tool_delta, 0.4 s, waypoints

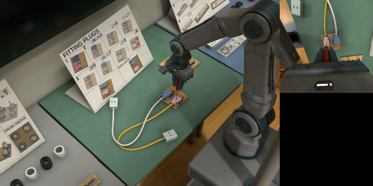R 132 1055 942, 0 100 0, -68 0 73, 20. Base. Camera 1932, -2 76 65, 100 2 0

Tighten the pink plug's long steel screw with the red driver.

R500500501500500505495 B500500500
